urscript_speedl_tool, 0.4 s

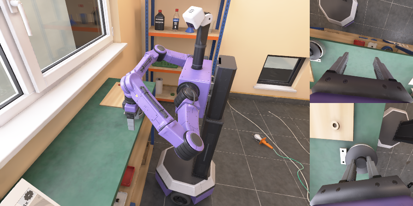R -108 652 893, 0 100 0, 100 0 9, 32. L -88 557 648, 0 100 0, -17 0 -99, 74. Base. Camera 1528, 1 57 82, 100 -2 0

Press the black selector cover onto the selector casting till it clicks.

speedl(in_tool([0.000, 0.002, 0.041, 0.00, 0.00, 0.00]), a=5) # right
rq_move(255) # right
speedl(in_tool([0.000, 0.000, 0.000, 0.00, 0.00, 0.00]), a=5) # left
rq_move(53) # left
set_base([0.000, 0.000, 0.000])
